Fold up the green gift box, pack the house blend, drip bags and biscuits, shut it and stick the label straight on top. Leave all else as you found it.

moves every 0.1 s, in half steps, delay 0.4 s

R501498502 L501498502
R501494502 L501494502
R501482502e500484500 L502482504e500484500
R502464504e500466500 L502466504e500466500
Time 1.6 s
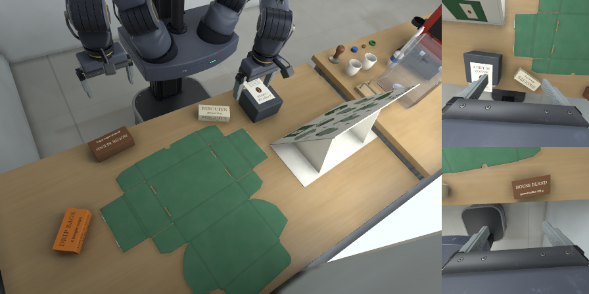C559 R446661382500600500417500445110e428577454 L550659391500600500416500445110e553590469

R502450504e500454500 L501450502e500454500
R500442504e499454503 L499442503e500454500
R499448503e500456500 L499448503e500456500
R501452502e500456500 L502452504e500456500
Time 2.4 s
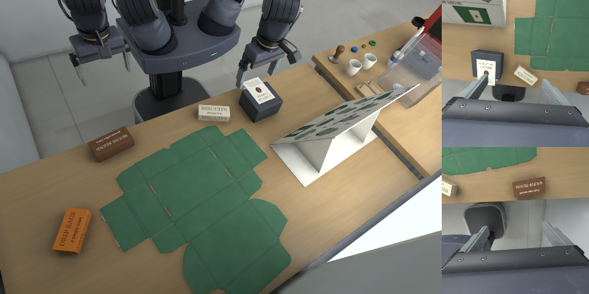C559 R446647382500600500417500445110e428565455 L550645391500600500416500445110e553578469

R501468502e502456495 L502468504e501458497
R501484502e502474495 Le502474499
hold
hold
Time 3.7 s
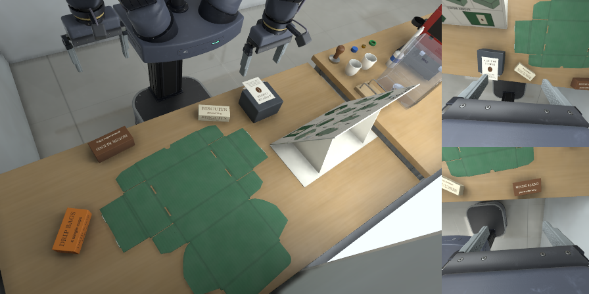C559 R446635381500600500416500445110e427552452 L549634390500600500416500445110e552565466

B539447493
B538448493
B538449493
L499498503 B533455494
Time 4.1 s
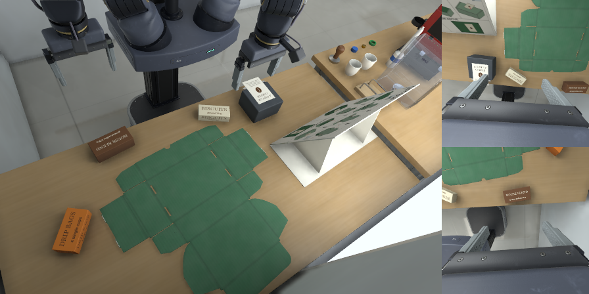C559 R437636364500600500416500446110e419552433 L541634371500600500416500446110e544565445

B529461495
B521471496
B514481497
B506492499
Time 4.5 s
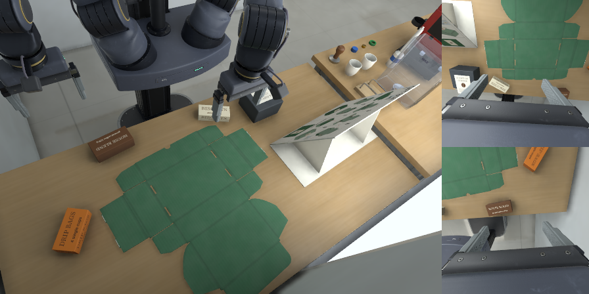C559 R425636339500600500415500448110e408552410 L529634345500600500415500448110e533565420

hold
hold
hold
hold
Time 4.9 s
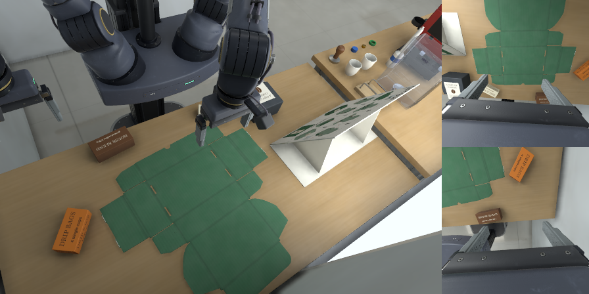C559 R419636328500600500414501449110e404552401 L522634332500600500414500449110e529565410

hold
hold
R507502501 L503504507
R536520493500498500500 L514526533500498500500
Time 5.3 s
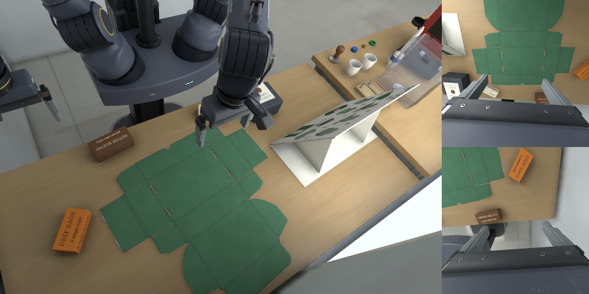C559 R419636328500600500414500449110e404552401 L523634332500600500414500449110e529565410

R570540485500496500500 L527552562500494500500
R591550483500494500500 L534566579500492500500
R592550482498494501500 L534568579500494500500
R590550481498494501500 L531568578500494500500
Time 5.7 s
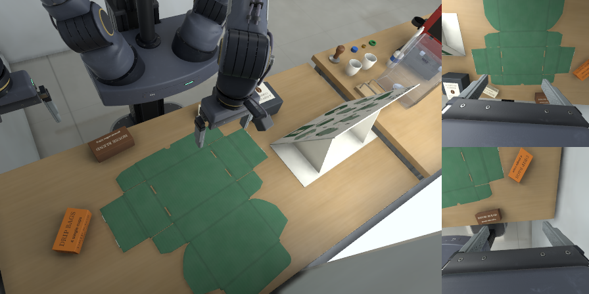C559 R420636327500600500414500449110e404552399 L523635333500600500414500449110e530564411

R590552481499494498500 L532568580500492500500
R592552480499494498500 L532566580500492500500
R590552481499494498500 L530562576498494501500
R587548480498494501500 L525550559500496500500
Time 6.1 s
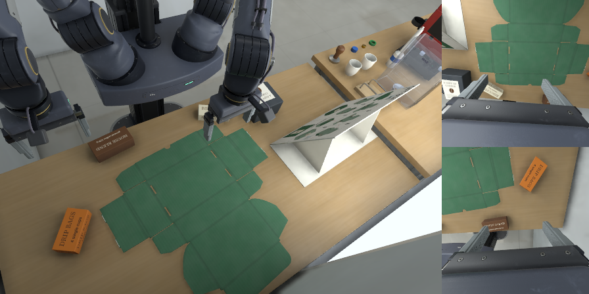C559 R437647323500600500416500445110e408554385 L529648348500600500416500445110e535559421

R582546482498496501500 L519536544500496500500
R570538485499496498500 L508520525
R548526490
R524514496 L499498503
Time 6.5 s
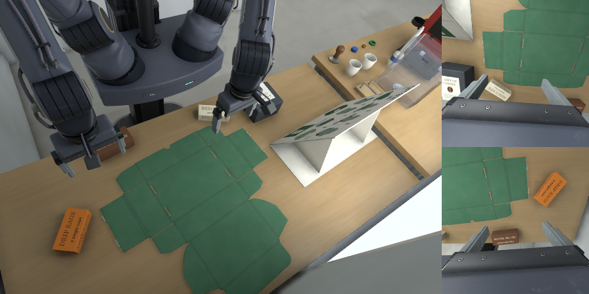C559 R456658320500600501419500442110e417558370 L535662363500600499419500441110e538557428

hold
hold
hold
hold
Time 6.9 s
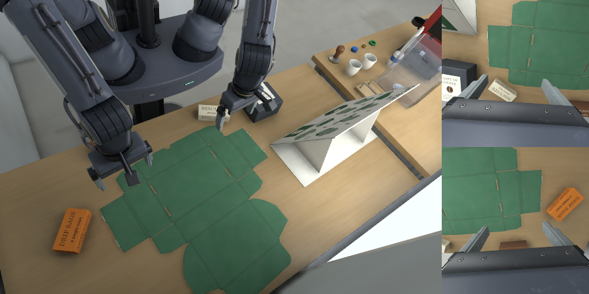C559 R469665317500600500420500440110e424562362 L537666368500600500420500440110e539557428

hold
R499496503
hold
hold
hold
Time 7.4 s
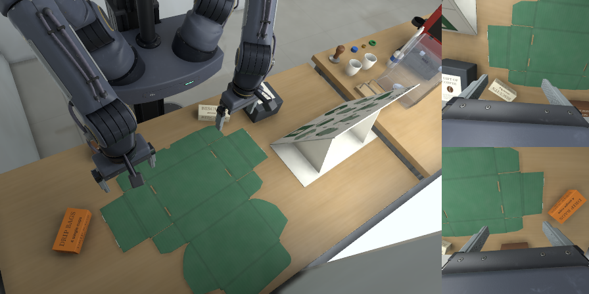C559 R469666316500600500420500440110e424562362 L537666367500600500420500440110e539557428

R519522474500500500460 L523522477499500503460
R537544445501500497460 L544544451497500503460
R547560428505500496460 L559560434498500505460
R544556429504500494500 L556556437496500506460
R542554430502500495460 L555554440495500504460
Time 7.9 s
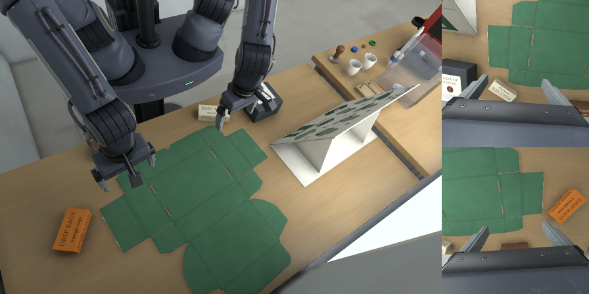C559 R469666316501600500420501440110e425563360 L537666367500600500420500440110e540558426

R543552432500500496464 L553554440495500504466
R544558431502500495500 L554558438495500504500
R540562437502500495500 L551562441495500504500
R531570452 L538570456
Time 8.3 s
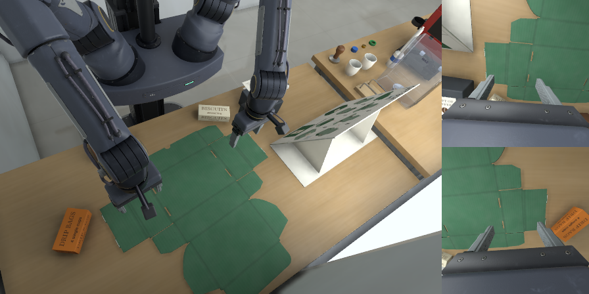C559 R479678302503600503420505440073e434575346 L549678354496600498420496440070e547568413

R523576466 L524576470
R512568482499500498500 L513568486
R504552494 L505554496498500501500
R501538502 L500540500
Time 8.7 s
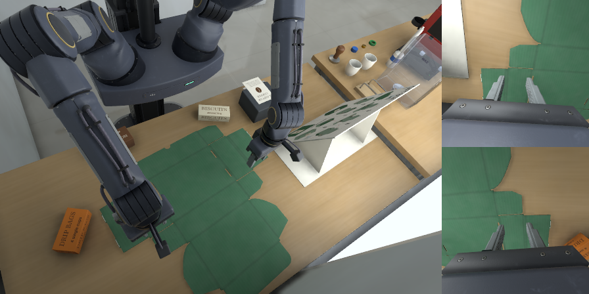C559 R488690288506600506420508440044e442592335 L560690342493600496420492440044e554583402

R500532504 L498530501
R502516504 L498516501
R502506504
hold
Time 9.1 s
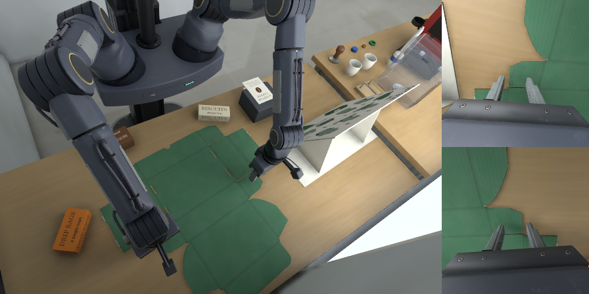C559 R490703284507600506420509440044e445601332 L562704339492600495420491440044e556592397

hold
R508504509 L489506496
R517500514 L483502490
R520500517 L479502487
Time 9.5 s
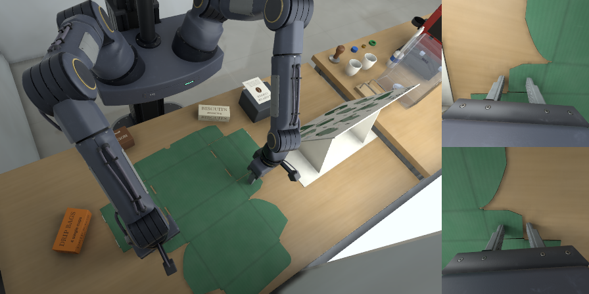C559 R490706284507600505420508440044e446602331 L562706338493600495420492440044e556593396

R515498515 L481500491
R509488511505500491500 L486488493492502508500
R509474511511500485500 L484474494487502516500
R514460513517500478500 L483460492482500523500
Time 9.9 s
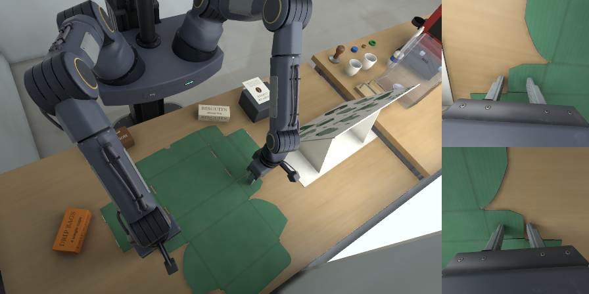C559 R492706286506600505420508440045e447601332 L561706337494600496421492440045e554593395

R518452516520498472500 L478452490478500529500
R527448521523498468500 L474448485475500533500
R533446525524498466500 L465444480476500534507
R542452532520500472500 L456450473480502528500
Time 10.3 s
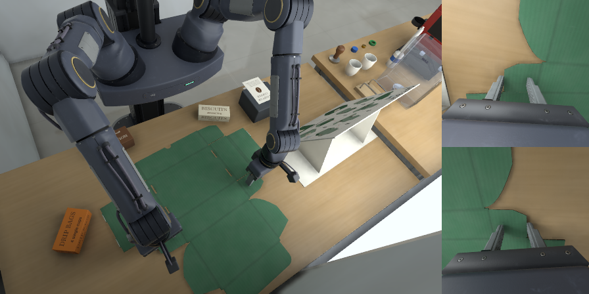C559 R492703286511599508421514441047e443600331 L560703337489599492421486440046e559591400

R549462538515500478500 L449460467485502522500
R556476544510498487500 L442476462
R558494545 L440492461
R558516545e519510498 L440516461
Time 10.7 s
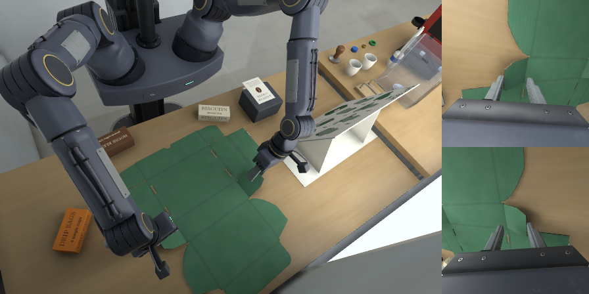C559 R495692288530593522426537444046e435600330 L557692335470593477426463444045e568588409

R552538541 L446538465497500503500
R545558535 L452558469
R541556530 L457560471
R532536528 L465538480
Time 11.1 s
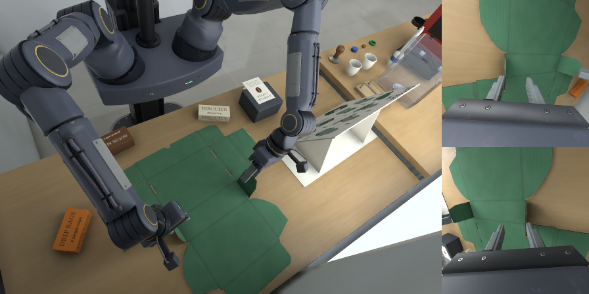C559 R505685296535590526428544446043e437598332 L548685327465590473428456446042e564588406

R520534522 L476534489
R513530514501500497500 L484530494499500503500
R505518507 L492518497
R495474498497500503500 L504474505501500497500
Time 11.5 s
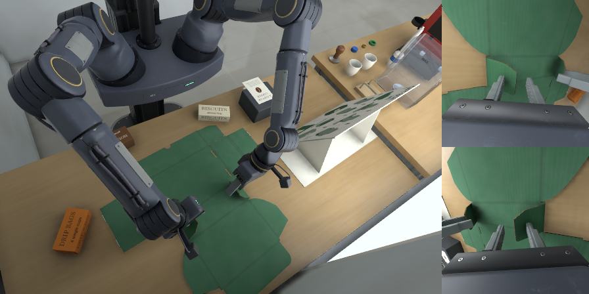C559 R514695302536589527429545446045e442603330 L539696320464589473429455446044e561596398

R485430491491500510500 L514430512506500489500
R470408480486500517500 L530408524512500482500
R454412474485500522506 L543412538517500478506
R430444480488500518500 L544444562514500481500
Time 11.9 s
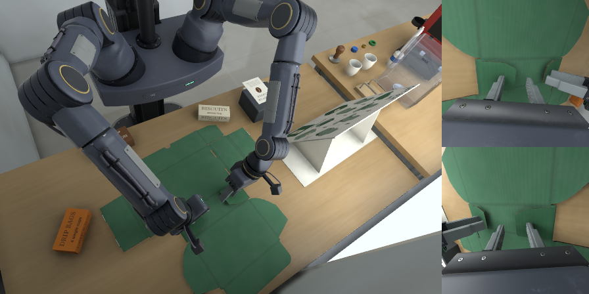C559 R516700304536589528429546446044e443604330 L536701319463589473429454446043e560598397

R411470490491500515500 L538470584511500485500
R398486496492500512500 L535488598510500487500
R399490498492500512500 L533492597509500490500
R399498498492500512500 L535498596509500490500
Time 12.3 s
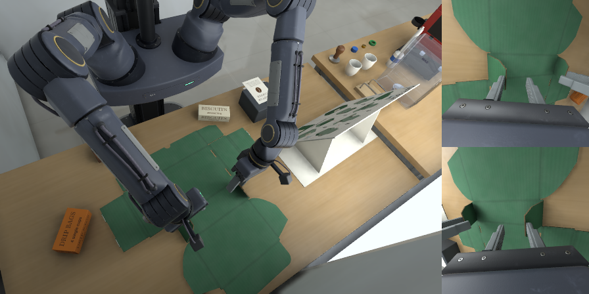C559 R509683300525595519424532443044e442590336 L543684325474595480424468443044e554583403

R401506497492500512500 L537506595509500490500
R402514494491500510500 L538514593509500490500
R402520494491500510500 L539522592510500487500
R401526492492500512500 L539526592510500487500
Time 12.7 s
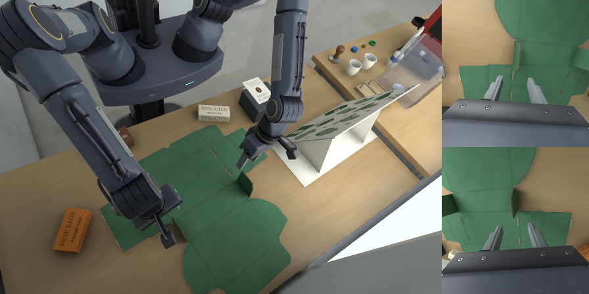C559 R488681298517598513422522441051e432582341 L550681344482598486422478441050e555573414

R412524492492500512500 L534526583507500491500
R442516497 L523518558506500493500
R478504501
hold
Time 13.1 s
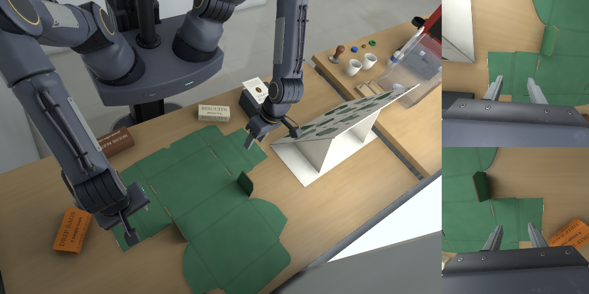C559 R468684296510599507421512440051e425579343 L557684363491599493421488440050e555568421

L500500500
hold
hold
R501540502 L499540503
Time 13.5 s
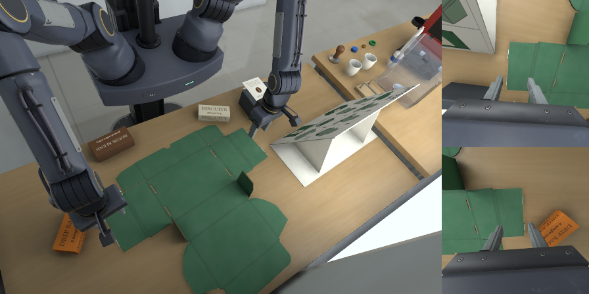C559 R458687295506600504420507440051e422578344 L561687372495600496420493440050e555567422

R501580502 L500580504
R501588502e508550462 L500586504
R501560502 L499560503
R500538504 L499540503
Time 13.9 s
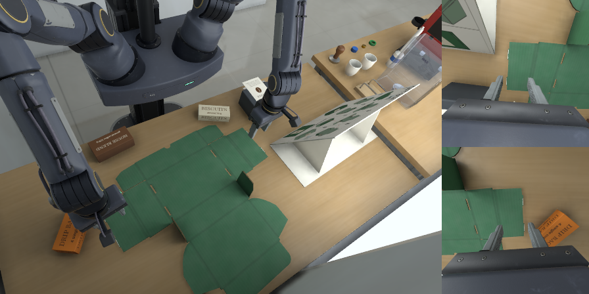C559 R458689295506600504420507440051e423580343 L561690372495600496420493440050e555568420

R502528506 L498528501
R508514508 L491514495
R514504513 L485504489
R516500513 L482502488
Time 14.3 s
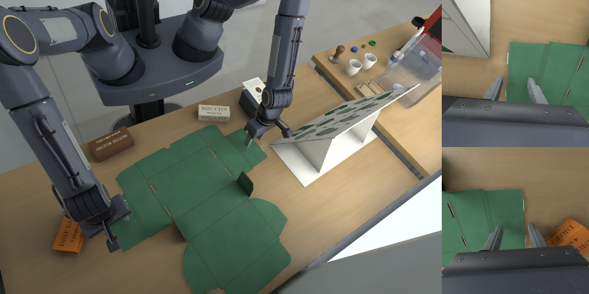C559 R458704295506600505420507440051e425588337 L561705373494600496420493440050e558577411

R513500510 L485500491
R508494508 L489496494
R508488508 L489490494
R510480509 L489482494
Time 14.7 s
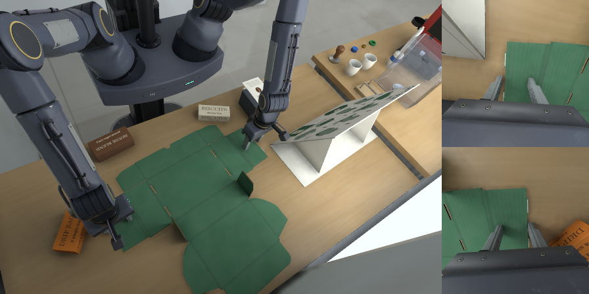C559 R460706297505600504420506440052e427588336 L559706371495600497420494440052e557578409

R511476511 L489476494
R514474512 L486472493
R517470514 L483468492
R522468517 L482466488
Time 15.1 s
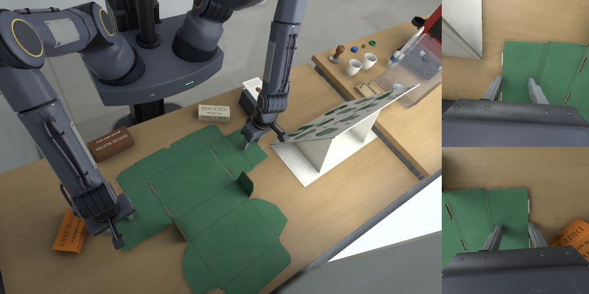C559 R460704297504600503420506440053e427587337 L559705371496600497421495440052e556577409

R526466519 L478464483
R532468523 L470466480
R536472528 L466470476
R542478532 L460478472495500504507
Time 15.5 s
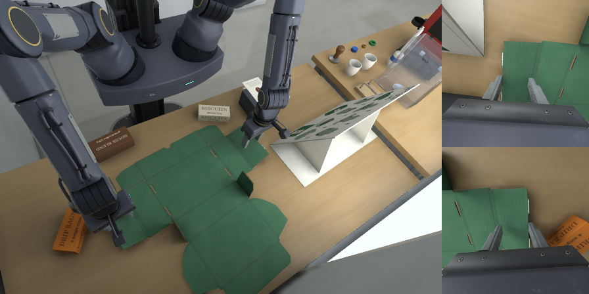C559 R461698298504600503420505440053e427583340 L558699370496600497420495440052e554573412

R539486529 L463484475
R503492503 L497488499
R461494480504498494491 L533492532496502506490
R429492491 L530492565497502503494
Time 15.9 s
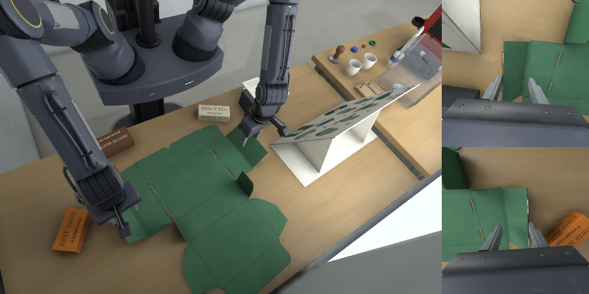C559 R466691301503600502420504440053e428578343 L553692367497600498421496439053e549570413

R423488529 L494490583
R450490576501500497500 L444492572499500503500
R485494602 L409494546
R502496617502500499500 L391496534499500503500
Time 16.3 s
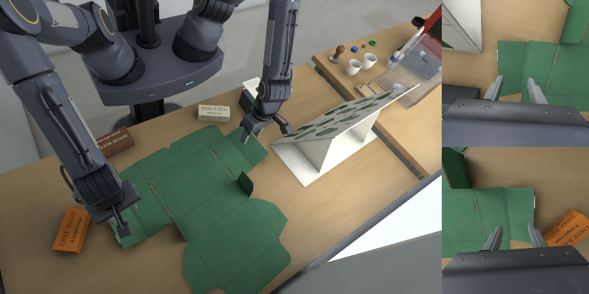C559 R461690299505600504420507440044e424578344 L556690371494600496420493440050e553567419

R505496609 L397496529
R502496571 L434496519
R501496528 L473498509
hold
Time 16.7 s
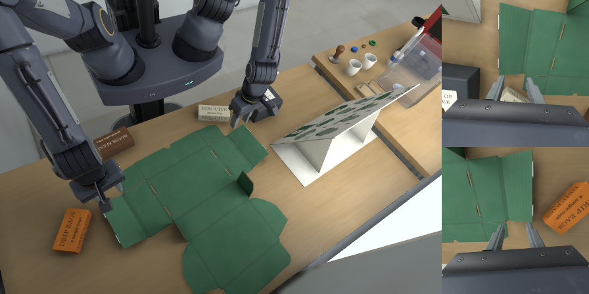C559 R454689318507600505420508440044e419569353 L540689383493600495420492440044e545562423

hold
R508538508 L493538494
R516574513 L488572488
R515578511 L491576489
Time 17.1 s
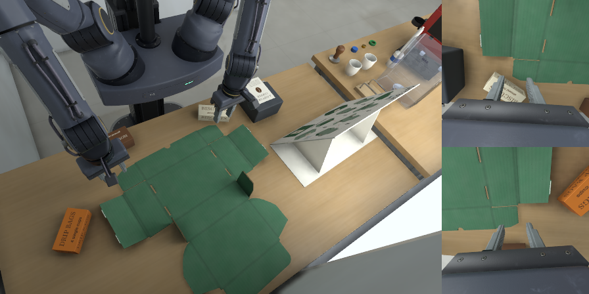C559 R454688327507600505420508440044e419566357 L531689385493600495420491440044e540560422

R509556505 L494558496
R502538506 L496540502
R502528506 L496528500
R510514509 L491514493
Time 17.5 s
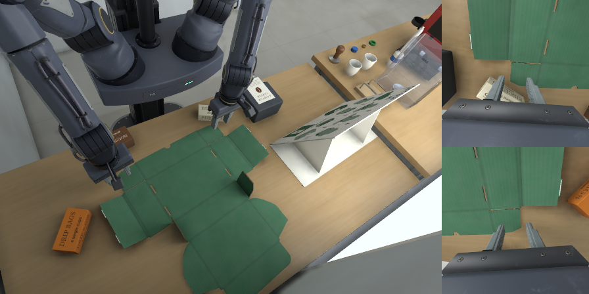C559 R457700328506600506421508440044e424572349 L530700383493600495420491440044e539567411

R516504513 L485504489
R517500514 L483502490
R512498512501500497500 L486500493
R511488511505500491500 L488490492492500508500
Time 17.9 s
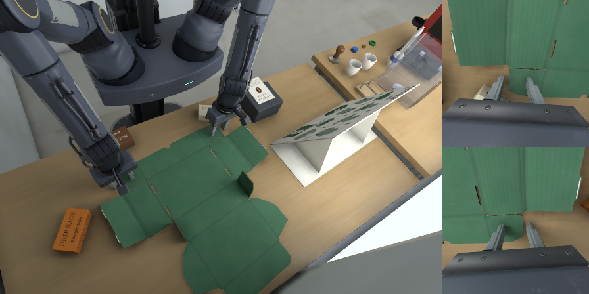C559 R458706329506600505420508440044e428576345 L529706382493600495420492440044e538572405

R511474511511500485500 L488476492487500516500
R514460512517500478500 L485460491482500525500
R520454515520498472500 L482452488478500529507
R525450522523498468507 L475448482475500533500
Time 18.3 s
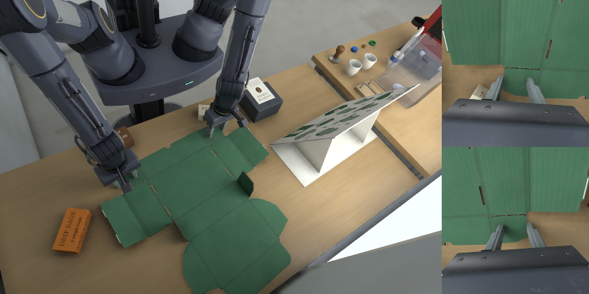C559 R459705330507600505420509440047e428576346 L527706381493600495421492440047e537572404

R533450525524500466500 L470446476473502533500
R542454532522500469500e445516508 L461450469478502529500
R549462538517498478500e469510504 L454460463483502520500
R555476542512498486500 L445476458488500514500
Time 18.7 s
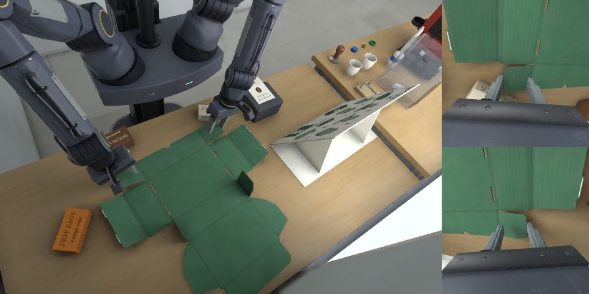C559 R460696331522596517423528442047e412575348 L526697380477596484424472442049e554569418

R556494544 L442492457
R558516545 L442516457
R552538541 L449538461
R545556535503500497500 L457558466
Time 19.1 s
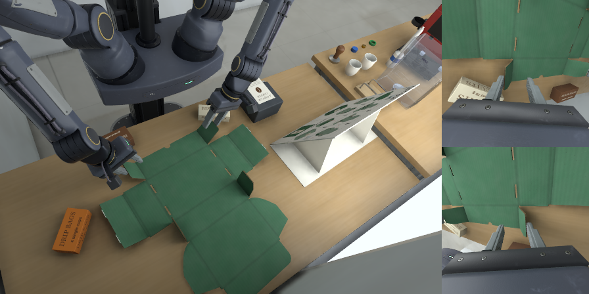C559 R468687336534591525428542446044e406575351 L519687375466590474428457445045e562569426

R543556529 L460558467
R531538526 L467538479
R523534523 L476534489
R513530514501500497500 L486530493496500502500
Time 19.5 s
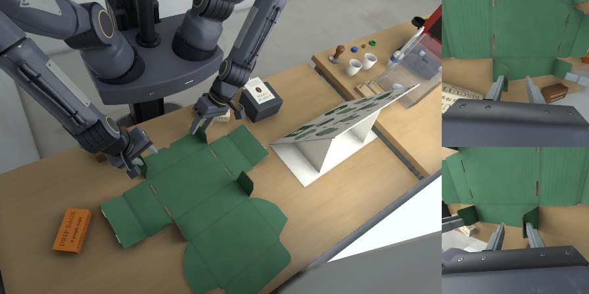C559 R478692344535590527428545446044e412578347 L509692367464589474429455446044e556573415

R507518506 L492518497
R497474497497500503500 L504474505502500495500
R485430491489500511500 L514430513508500488500
R470408480486500517500 L530408524512500482500e456412575
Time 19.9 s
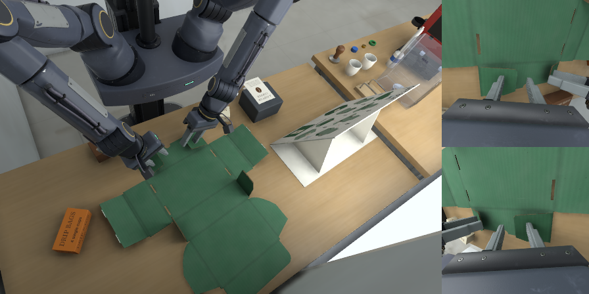C559 R483700348536589528429546447044e418583341 L503700363463589472429454446044e553579405

R460412472483500522500 L542412532515500478500
R465434463483500522500 L549434523517500478500
R477454462485500522500 L546454511517500480500
R485466461487500521500 L545464503515500480500
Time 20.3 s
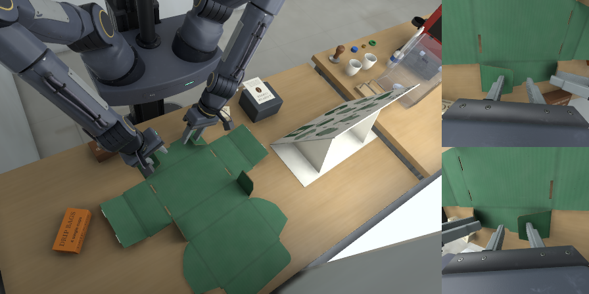C559 R480689346531592523426538444044e418573350 L506690365469592476426461445044e547569413

R488468462486500519500 L540468502514500481500
R492478477 L526480504510500487500
R497492493495500504500
L501498502
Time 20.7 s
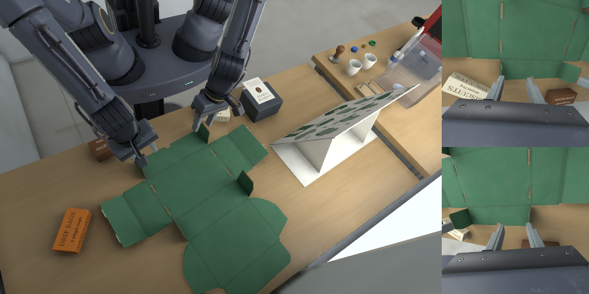C559 R475678338516598512422520441044e420564360 L516678368483598487422479441044e540560423

hold
hold
hold
hold
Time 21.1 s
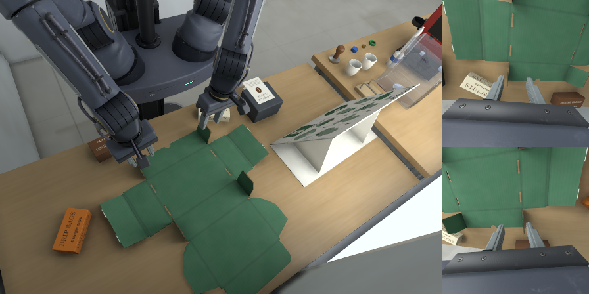C559 R474676334511599508421514441044e421562362 L519676368489599492421486440044e538559424

L499500503
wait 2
R499500503
hold
R511500504500492500540 L500502504497508499540
R529500507498478496540 L499504509497524499540
R545500509496466495540 L498506512497536497540
R550500509495462493540 L499508513497540497540
R550500509495462493539 L497510514494540496540
